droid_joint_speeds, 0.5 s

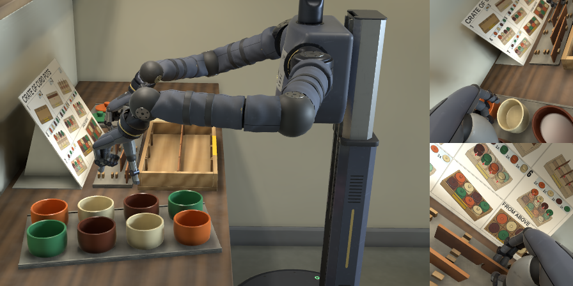R joints 62 30 -68 93 36 -76 57, 623 -107 46, 0 0 -100, 100 3 0, 14, tips 15 32 124, 23 61 125, 7 62 126, -10 40 66, -21 39 59. L joints 87 78 -85 86 107 -59 -32, 543 453 152, 0 0 -100, -83 56 0, 66, tips 15 8 124, 15 -102 125, 7 -43 74, -10 -40 66, -21 -39 60. Torso joints 661. Base. Camera 327 1789 762, -1 -93 -37, -100 0 2

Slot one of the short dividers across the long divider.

[0.00, 0.00, 0.00, 0.00, 0.00, 0.00, 0.00, 1.00, 0.000, 0.012, 0.000, 0.000, -0.017, 0.000, 0.000, -0.019, -0.001, 0.000, 0.000, 0.000, 0.000, 0.000, 0.000, 0.00, 0.00, 0.00, 0.00, 0.00, 0.00, 0.00, 0.31, 0.000, 0.000, 0.000, 0.000, 0.000, 0.000, 0.000, 0.000, 0.000, 0.000, 0.000, 0.000, 0.000, 0.000, 0.000, 0.000, 0.000, 0.000, 0.000]
